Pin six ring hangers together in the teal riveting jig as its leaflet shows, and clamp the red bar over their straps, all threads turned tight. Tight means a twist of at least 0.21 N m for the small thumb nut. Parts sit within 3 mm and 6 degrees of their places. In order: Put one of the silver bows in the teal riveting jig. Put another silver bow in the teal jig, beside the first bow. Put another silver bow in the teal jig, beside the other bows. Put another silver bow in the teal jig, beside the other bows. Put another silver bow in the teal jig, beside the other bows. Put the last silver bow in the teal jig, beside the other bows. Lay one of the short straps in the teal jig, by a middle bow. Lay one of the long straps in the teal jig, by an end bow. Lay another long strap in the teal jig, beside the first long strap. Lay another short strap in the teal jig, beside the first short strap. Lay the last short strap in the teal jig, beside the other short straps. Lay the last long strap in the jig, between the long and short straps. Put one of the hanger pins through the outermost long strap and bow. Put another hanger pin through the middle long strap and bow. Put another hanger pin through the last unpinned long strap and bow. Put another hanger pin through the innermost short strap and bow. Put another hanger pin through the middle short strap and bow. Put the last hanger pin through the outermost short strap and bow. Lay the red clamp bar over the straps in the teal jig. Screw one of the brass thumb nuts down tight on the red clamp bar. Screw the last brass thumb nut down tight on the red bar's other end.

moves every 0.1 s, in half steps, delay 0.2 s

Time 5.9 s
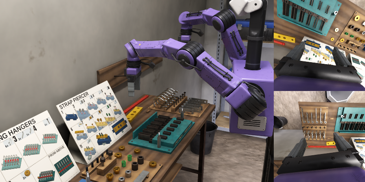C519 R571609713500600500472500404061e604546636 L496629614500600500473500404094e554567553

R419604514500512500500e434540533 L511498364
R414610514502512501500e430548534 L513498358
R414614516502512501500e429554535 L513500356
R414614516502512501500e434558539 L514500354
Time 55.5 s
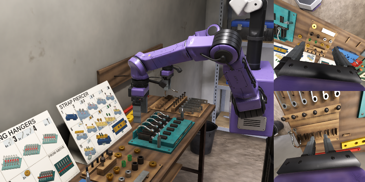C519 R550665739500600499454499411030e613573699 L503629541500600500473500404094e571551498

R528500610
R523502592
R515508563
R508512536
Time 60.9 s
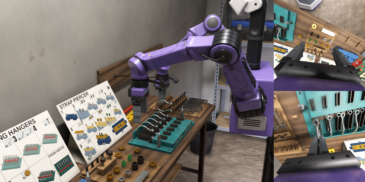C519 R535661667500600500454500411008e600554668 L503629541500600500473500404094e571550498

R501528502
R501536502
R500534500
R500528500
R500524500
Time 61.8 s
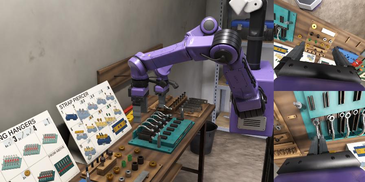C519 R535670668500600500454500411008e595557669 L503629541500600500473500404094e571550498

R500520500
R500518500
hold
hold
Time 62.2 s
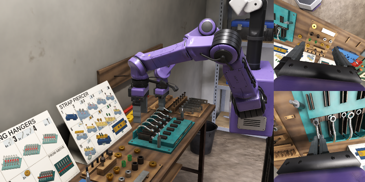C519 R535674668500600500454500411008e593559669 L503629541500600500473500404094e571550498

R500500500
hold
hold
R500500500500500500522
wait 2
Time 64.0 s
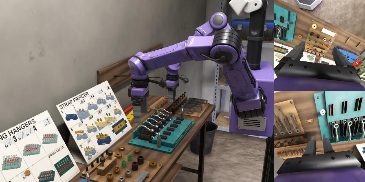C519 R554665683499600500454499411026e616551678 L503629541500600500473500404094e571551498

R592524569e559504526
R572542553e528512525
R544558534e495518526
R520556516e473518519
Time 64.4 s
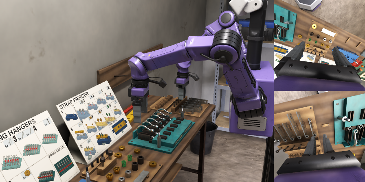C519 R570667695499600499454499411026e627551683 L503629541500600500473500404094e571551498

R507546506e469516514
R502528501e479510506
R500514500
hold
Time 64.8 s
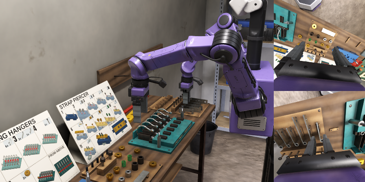C519 R574676698500600500454500411026e623554685 L503629541500600500473500404094e571551498

hold
hold
R500516500
R502532501
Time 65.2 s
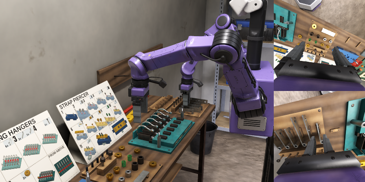C519 R574677698500600500454500411026e622554686 L503629541500600500473500404094e571551498

R502546499
R502550501
R502542501
R502530501
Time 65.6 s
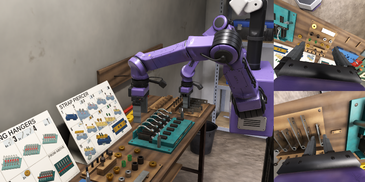C519 R574684698500600500454500411026e617557687 L503629541500600500473500404094e571551498

R501516498
hold
hold
R500500500500500500474
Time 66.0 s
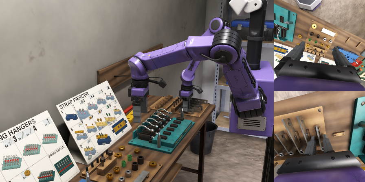C519 R575688698500600500454500411026e614559688 L503629541500600500473500404094e571551498

hold
hold
hold
R500496500
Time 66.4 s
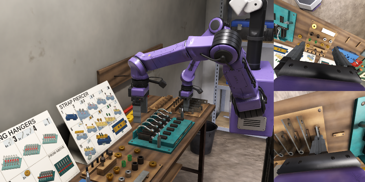C519 R575688698500600500454500411003e614559688 L503629541500600500473500404094e571551498

R500474500
R500448500
R500416500
R500398494e577456473
R491390474e568454460
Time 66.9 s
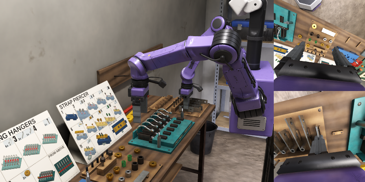C519 R574681698500600500454500411003e619556686 L503629541500600500473500404094e571551498

R480398446e532446426
R465430413e489450411
R454462386
R447488370
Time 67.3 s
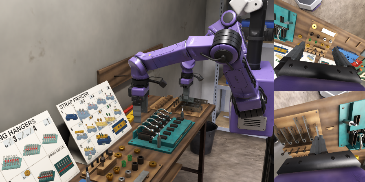C519 R572664691500600500454500411003e626547676 L503629541500600500473500404094e571551498

R444498365
R446502365
R446500363
R446500363
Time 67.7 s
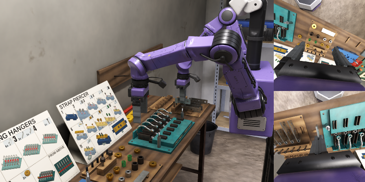C519 R563663669501600501454501411003e617544663 L503629541500600500473500404094e571551498

R445500363
R446508365e445510440
R449518375e442516441
R464540404e439524453
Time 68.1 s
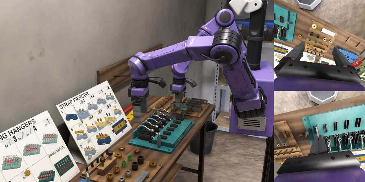C519 R554663647501600501454501411003e608544652 L503629541500600500473500404094e571551498

R476558439e439530465
R490558470e451528481
R495546488e465522492
R499526496
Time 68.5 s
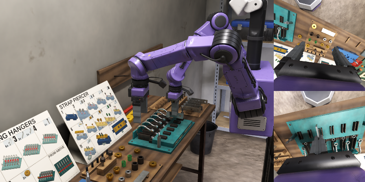C519 R549670635501600500454501411003e598549645 L503629541500600500473500404094e571550498

R501512498
hold
hold
hold
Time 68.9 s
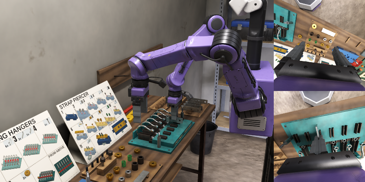C519 R549674634500600500454500411003e596550644 L503629541500600500473500404094e571551498

R500510500
R500518500
R500526500
R499526502
R499524502
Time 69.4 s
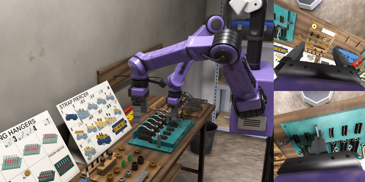C519 R549676634500600500454500411003e594551644 L503629541500600500473500404094e571551498

R499522502
R494514505
R488506507
R483500509
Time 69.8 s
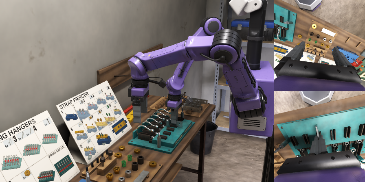C519 R548680634500600500454500411003e591554643 L503629541500600500473500404094e571551498

R480498511
R480500511
R483500509
hold
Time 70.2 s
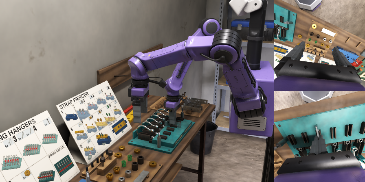C519 R546680636500600500454500411003e590555645 L503629541500600500473500404094e571551498

hold
hold
hold
R500500500500500500523
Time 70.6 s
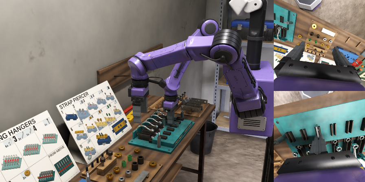C519 R544680637500600500454500411003e589555645 L503629541500600500473500404094e571551498

hold
hold
hold
R500486500
R500462500
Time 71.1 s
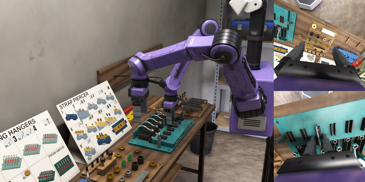C519 R544680637500600500454500411026e589555645 L503629541500600500473500404094e571551498

R505436510
R516416530
R531422559
R546448591500500500500
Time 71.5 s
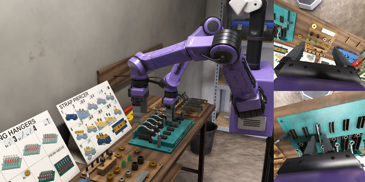C519 R544672638500600500454500411026e595551647 L503629541500600500473500404094e571551498

R558478613
R565496626e558488571
R567500628e558494571
R566500630e559498569
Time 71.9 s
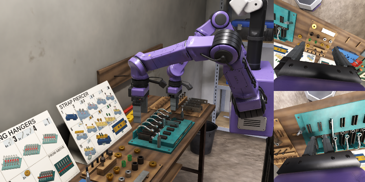C519 R553665655500600499454499411026e607546657 L503629541500600500473500404094e571551498

R566500630e559500563
R568502630e558504559
R566502630e558508557
R566502630e559510555
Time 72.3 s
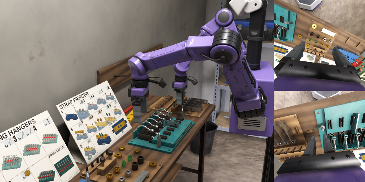C519 R564665676499600499454499411026e617546669 L503629541500600500473500404094e571551498

R565506627e555514554
R564514623e544520550
R555532604e512520537
R535554571e479524529
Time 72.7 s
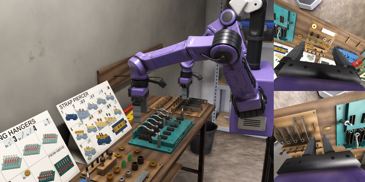C519 R574666697499600499454499411026e627548678 L503629541500600500473500404094e571551498

R518562537
R506554514
R503536505
R501518502
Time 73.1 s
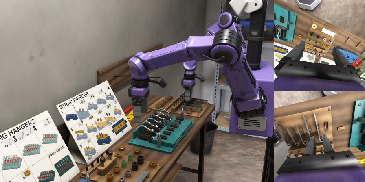C519 R579675706500600499454499411026e623553683 L503629541500600500473500404094e571551498

hold
hold
hold
R500516500
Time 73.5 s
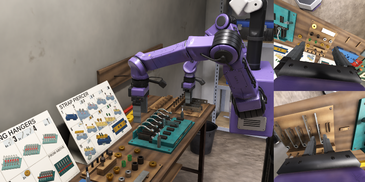C519 R579677707500600500454500411026e622554684 L503629541500600500473500404094e571551498

R500532500
R500546500
R500550500
R500542500
R500530500
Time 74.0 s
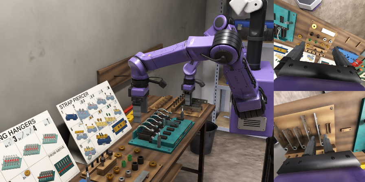C519 R579683707500600500454500411026e617557686 L503629541500600500473500404094e571551498

R501516498
hold
hold
R500500500500500500474
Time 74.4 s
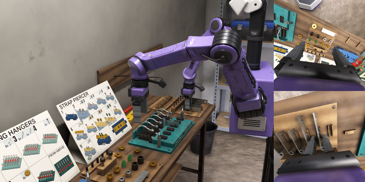C519 R579688707500600500454500411026e615559688 L503629541500600500473500404094e571551498

hold
hold
hold
R500496500
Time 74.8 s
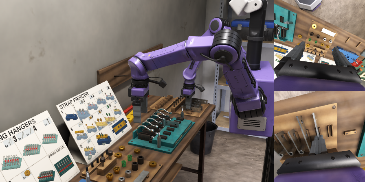C519 R579688707500600500454500411003e615559688 L503629541500600500473500404094e571551498

R500474500
R502448501
R502416501
R499398496
R491390474e561448449
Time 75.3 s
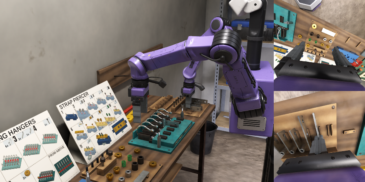C519 R579683707500600500454500411003e619555685 L503629541500600500473500404094e571551498

R478398448e537448432
R460428415
R449460391
R444486373
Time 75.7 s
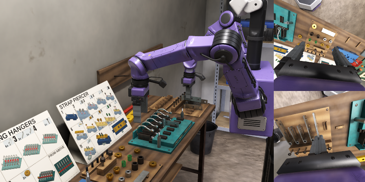C519 R577666702500600500454500411003e626546675 L503629541500600500473500404094e571551498

R441496368
R441500366
R441502366
R441502366
